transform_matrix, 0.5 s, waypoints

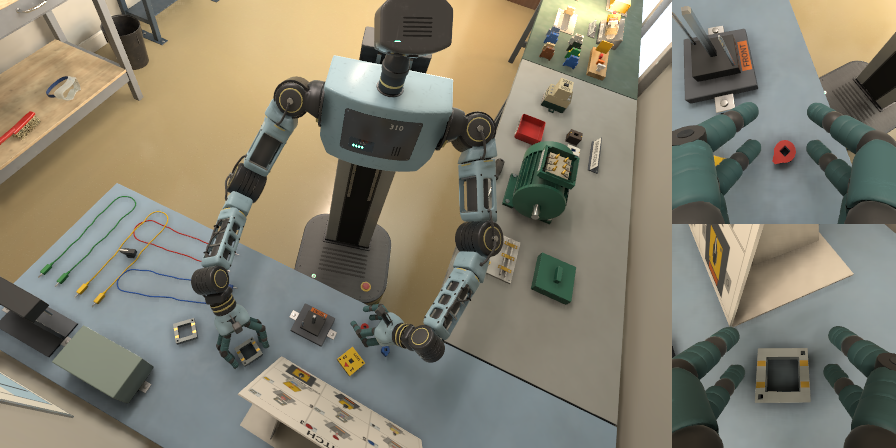R 643 -224 55, 50 51 -70, 72 -70 0, 72, tips 19 -44 131, 19 44 131, -19 44 131, -19 -44 131. L 502 67 54, -35 -61 -71, -87 50 0, 39, tips 19 26 131, 19 -28 131, -19 -29 131, -19 29 131. Base. Camera 869 -59 1119, -53 -1 -85, -17 98 10
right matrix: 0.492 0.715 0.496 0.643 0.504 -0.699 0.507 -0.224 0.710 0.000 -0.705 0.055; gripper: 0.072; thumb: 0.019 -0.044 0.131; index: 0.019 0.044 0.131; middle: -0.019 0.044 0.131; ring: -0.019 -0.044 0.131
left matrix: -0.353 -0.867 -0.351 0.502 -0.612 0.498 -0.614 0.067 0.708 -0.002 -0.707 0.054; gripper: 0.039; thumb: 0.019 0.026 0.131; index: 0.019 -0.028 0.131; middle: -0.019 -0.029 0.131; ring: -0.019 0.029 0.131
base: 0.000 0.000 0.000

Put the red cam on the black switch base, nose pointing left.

right matrix: 0.493 0.715 0.496 0.642 0.505 -0.699 0.506 -0.223 0.709 0.001 -0.705 0.055; gripper: 0.071; thumb: 0.019 -0.044 0.130
left matrix: -0.354 -0.867 -0.350 0.500 -0.612 0.498 -0.614 0.066 0.707 -0.003 -0.707 0.042; thumb: 0.019 0.027 0.131; middle: -0.019 -0.028 0.131; ring: -0.019 0.028 0.131
